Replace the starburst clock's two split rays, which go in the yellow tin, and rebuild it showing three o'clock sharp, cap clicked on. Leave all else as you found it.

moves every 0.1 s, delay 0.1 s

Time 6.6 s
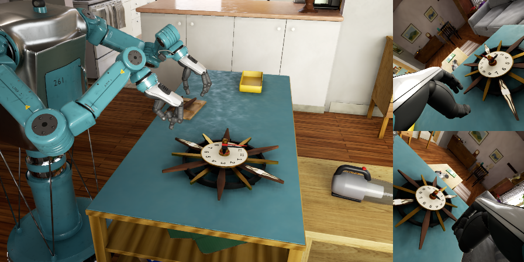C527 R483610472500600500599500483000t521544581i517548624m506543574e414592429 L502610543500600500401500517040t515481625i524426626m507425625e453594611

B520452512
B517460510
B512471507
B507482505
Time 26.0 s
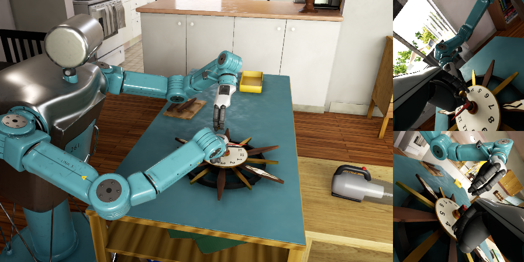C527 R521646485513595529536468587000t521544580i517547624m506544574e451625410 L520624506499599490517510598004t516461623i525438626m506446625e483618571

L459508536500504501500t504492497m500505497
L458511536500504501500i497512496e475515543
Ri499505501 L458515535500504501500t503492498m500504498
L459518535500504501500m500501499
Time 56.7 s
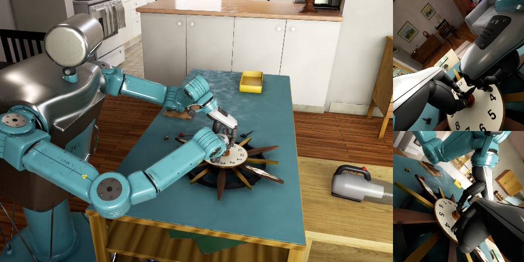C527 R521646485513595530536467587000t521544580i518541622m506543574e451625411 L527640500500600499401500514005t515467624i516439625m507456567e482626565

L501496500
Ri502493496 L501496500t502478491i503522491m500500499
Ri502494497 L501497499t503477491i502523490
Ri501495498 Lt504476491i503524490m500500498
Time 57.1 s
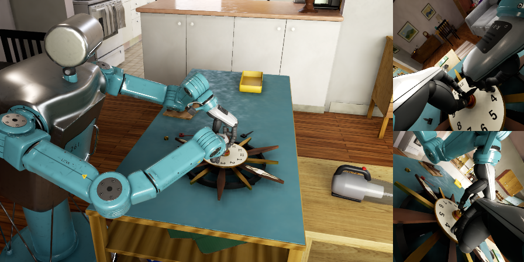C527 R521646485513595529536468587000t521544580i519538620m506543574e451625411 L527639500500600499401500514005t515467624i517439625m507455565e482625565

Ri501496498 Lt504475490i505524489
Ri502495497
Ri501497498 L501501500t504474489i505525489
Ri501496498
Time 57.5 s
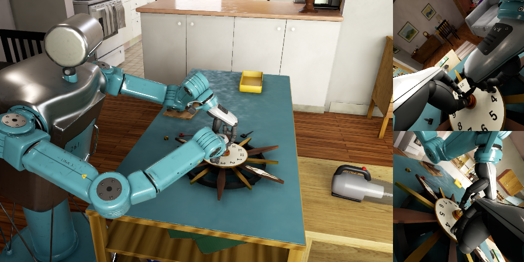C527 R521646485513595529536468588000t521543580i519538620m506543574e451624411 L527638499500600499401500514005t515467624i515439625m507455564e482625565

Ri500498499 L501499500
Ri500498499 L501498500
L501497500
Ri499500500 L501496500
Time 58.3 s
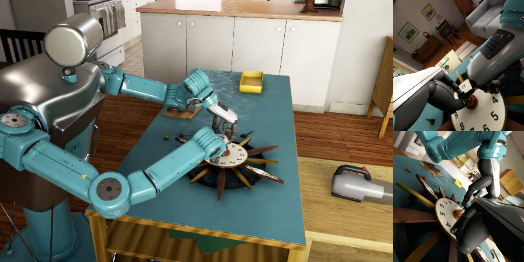C527 R521646485513595529536469588000t521542581i519537620m506543574e451624410 L527635499500600500401500514004t515467624i515439625m507455564e483623564

Ri498502500 L501493500
Ri497502500 L501494500
Ri497503500 L502494500
Ri496504501m500501501 L502495500
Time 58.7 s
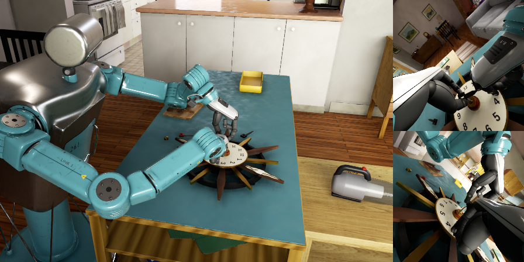C527 R521646484513595529536468588000t521542581i518540622m506543574e451624410 L527632499500600500401500514004t515467624i515439625m507455564e483621563

Ri496504501 L501497500
Ri496505501 L501500500
Ri495506501
Ri495507501
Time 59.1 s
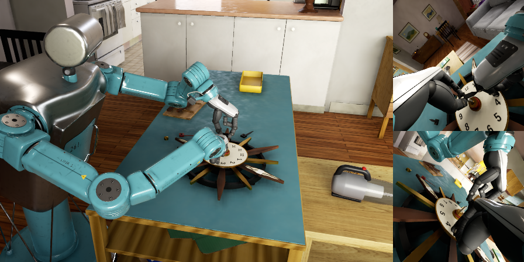C527 R521646484513595529536468588000t521542581i518541622m506544575e451625410 L527630499500600500401500515004t515467624i515439625m507455564e484620563

Ri495507502
Ri494508502 L503499501t503479492i504520492m500499499
Ri494508502m499500500 L504494504500499500500t503482494i503517494
Ri494509502 L509491510500497500500t503485495i503515495
Ri493510502m500499499 L517492519500495501500t503487496i501513496
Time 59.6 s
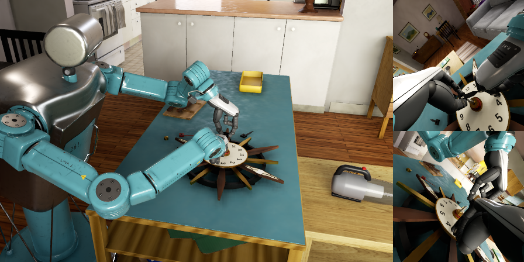C527 R521646484513595529536468588000t521542581i518542622m506544575e451625410 L527629500500600500401500514005t515467624i517439625m507455563e484619563

L524495528500494501500t502488496i501512496
Ri493511502 L529500535500493500500i501511496
L532505539500492500500t501489497
Ri492511502 L534509540500491500500t501490497i502510497
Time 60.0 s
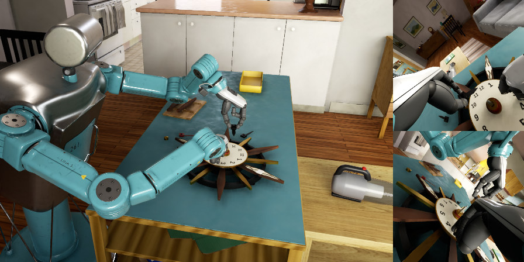C527 R521646484513595529536468588000t521543581i518544623m506543574e451625410 L536626511500600500400500506005t516467624i515438625m507454563e484617567

Ri492511502 L533512540501491500500e497497517
Ri492512502 L533516539501491500500
Ri491512502 L532520538500492500500t500491497i501510497
Ri491512502 L530524537500492500500
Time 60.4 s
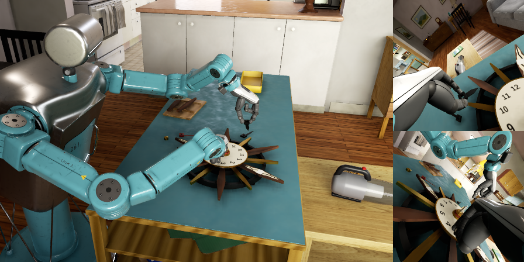C527 R521646484513595529536468588000t521544581i517547624m506543574e451625410 L550630527499600500400499493006t516467624i516438625m507454563e483616574

Ri491512502 L528529534500493499500
Ri492510501 L525533529500493499500
Ri492507500 L519534523500495500500t501491498
Ri493504500 L513533515501497500500
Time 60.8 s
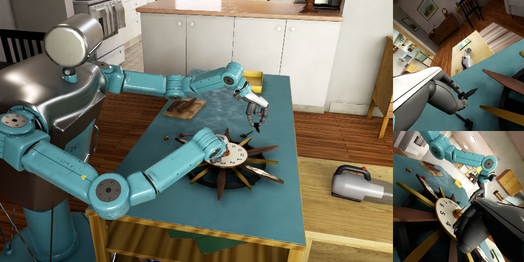C527 R521646484513595529536468587000t521544581i516553626m506543574e451625410 L561641541499600500402499482006t515467624i515438625m507454563e481619577

L508529508
Ri494503500 L504524503500499500500
Ri494503500 L502518502
Ri494502500 L501514500
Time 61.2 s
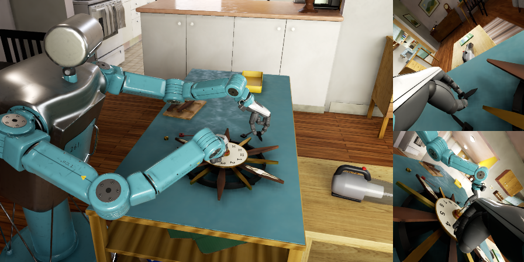C527 R521646484513595530536468587000t521544581i516553626m506543574e451625410 L565653546499600500402499479006t515468624i515438625m507454563e480623577

Ri495501500 L501509500
Ri495501499
Ri495500499 L501503500
Ri496499499
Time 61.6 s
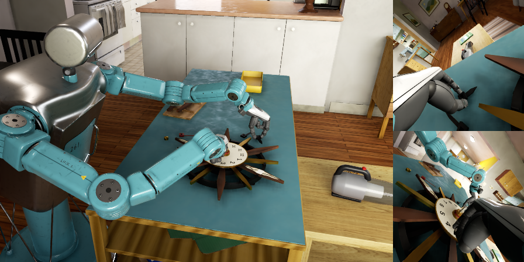C527 R521646484513595530536467587000t521544581i516552626m506543574e451625410 L565657546499600500402499479006t515468624i515438625m507454563e480624577

Ri496500499
Ri496499499
Ri497498499 L501502500500500500500
Ri497496498 Lt501495499i501504499
Ri498495498 Lt500501500i500501500
Ri498494498 Li500499500
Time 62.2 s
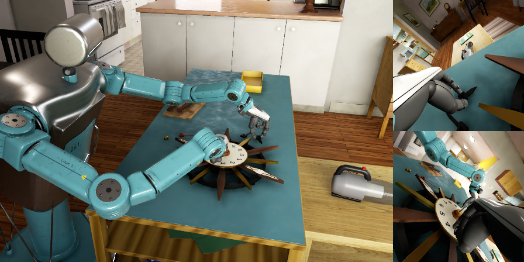C527 R521646485513595530536467587000t521544581i516552625m506543574e451625410 L565657546500600500402500479007t516468624i516438625m507454563e479625577

Ri499493497 Lt500502500i500498500
Ri500491497 Lt500502500i500497500
Ri500491496 Lt500503500i500497500
Ri501490496 Lt500504500i500495500
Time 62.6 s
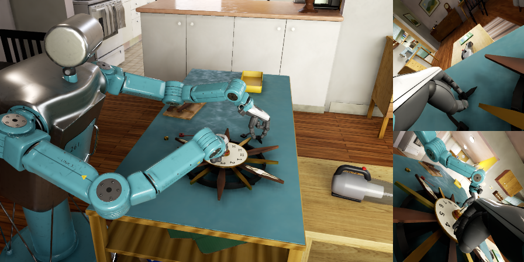C527 R521646485513594530536467587000t521544581i517551625m506543574e451625410 L565657546500600500402500479010t515470624i516436625m507454563e479625577

Ri501489495 Lt500504500i500495500
Ri502488495 Lt500504500i499495500
Ri502487495
Ri503486494 L501499500
Ri503485494 L501494500
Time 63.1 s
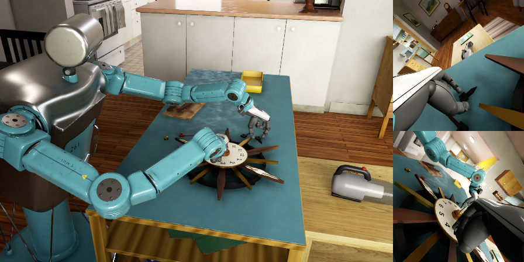C527 R521646485514594530536467587000t521544581i517550625m506543574e451625411 L565657546500600500402500479016t515474624i515431625m507454563e479625577

Ri502489495 L501487500t500499500i500499500m499502512
Ri502488495 L501482500t500495499i501503500m499502511
Ri503487494 L501482500t500500501i500501500m499501510e503488501
Ri502488495 L501485499t500498500i500501500
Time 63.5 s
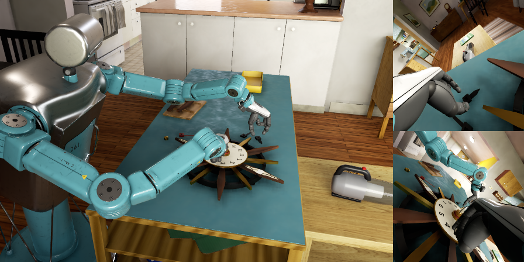C527 R521646485514594530536467587000t521544581i517549625m506543574e451625411 L565652546500600500402500479015t515474624i515430625m506457571e480623577

L501491500t500496499i500504499m500500499
L501497499t500501500i500501501m500500501
Ri503487494
Li500499501
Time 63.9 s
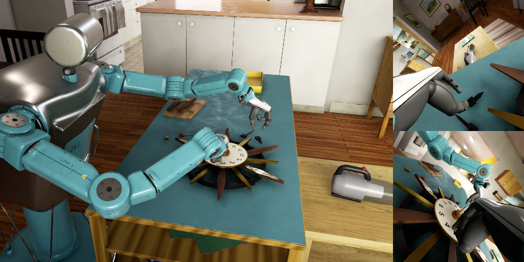C527 R521646485514594530536467587000t521544581i517549625m506543574e451625411 L565647546500600500402500479011t515471624i515433625m506457573e481619577

L501501500
Ri500488494 Lt500501500
Ri500489495 Lt500505501i499494501
Ri500490495 Lt500515502i499484502
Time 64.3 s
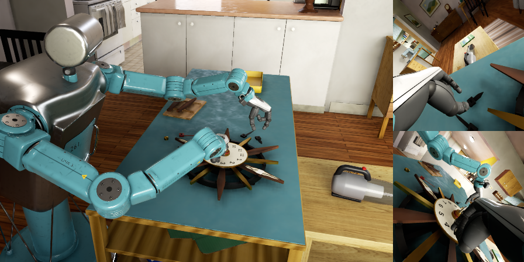C527 R521646485513594530536467587000t521544581i520544623m506543574e451625411 L565647546500600500402500479015t515474624i515432626m506457575e481619577

Ri501490495 Lt500526501i499473500
Ri503492496 Lt501528499i500470497
Lt500525497
hold
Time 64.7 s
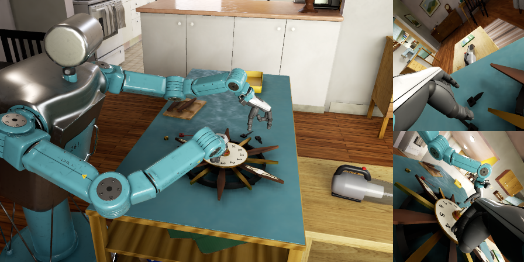C527 R521646486513595530536468587000t521544581i518541622m506543574e451625411 L565647546500600500402500479050t515497626i514406627m506457575e481619577

Lt500508498i501495499
hold
hold
Ri502493496 L497500495t500498501i500503501
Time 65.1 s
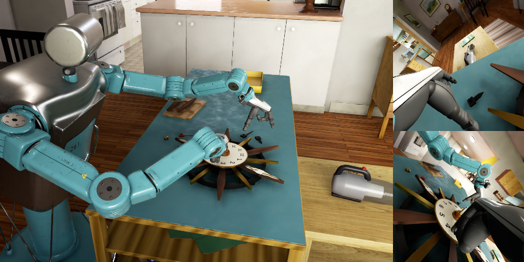C527 R521646486513595530536468587000t521544580i518541622m506543574e451625411 L565647546500600500402500479071t515512623i515395624m506457575e481619577

L493498489500501500500t500493501i500507501
L487496481500504500500t500489501i500512501
L482494475500508500500t500487501i500511500
L476491468500514501500
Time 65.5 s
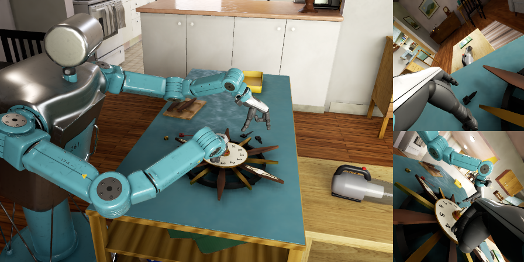C527 R521646486513595530536468587000t521544581i518541621m506543574e451625411 L561645541500600500402500483059t515505624i515406627m506457575e481620577

L473488464500520501500t500494499i500507491
L471487461500524500500i500511483
L470487460500527500500t500496494i501511483
L470487460500531501500t500491487i501509489e501497500
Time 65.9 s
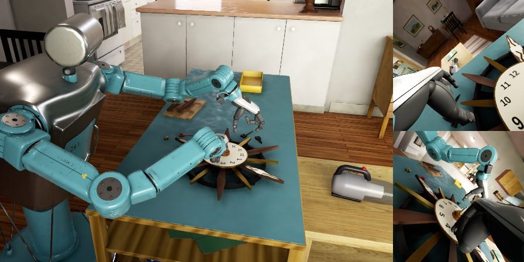C527 R521646486513595530536468587000t521544581i518541621m506543574e451625411 L548640526501600500401501512043t515496624i516419614m506457575e480622578

Ri503492496 L470488461500533501500t500489483i500503496
L472489463500533501500t500490486i500504499
L474491464500532501500t500494495i500501500
L478494469500528501500t499500502i500504499m500500499
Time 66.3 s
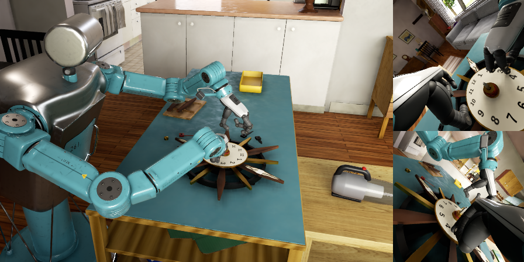C527 R521646486513595530536468587000t521544581i518541621m506543574e451625411 L535634510500600501417500556027t516483608i516425607m506457575e481621577

L482497475499524501500t500499499i500502500
L488502483499517500500t500498498
L493505489499511500500t501499497
L497505494500505501500t501497499
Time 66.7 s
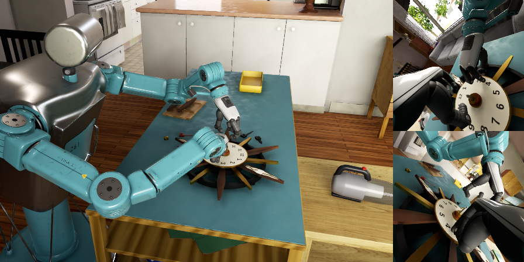C527 R521646486513595530536468587000t521544581i518541621m506543574e451625411 L528633501501600500439501579024t516481607i517428607m506457574e482621573

Lt500499499i500501500
Lt500497499i500503499m500500498
Ri502492496 L502501500500500500500t500501500i500500501m500500501
Lt500499500i500502500m501500500
Li500499501m500500501
Ri502493496 L501503500i500499500
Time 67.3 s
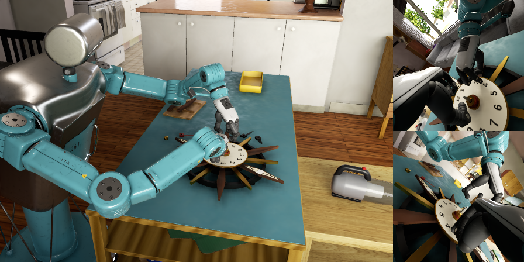C527 R521646486513595530536468587000t521544580i518541622m506543574e451625411 L527634500500600500441500581021t516479606i517429607m506457574e482622572

L501506500t501499500
L501509500
Ri502493497 L502512500
L502515500
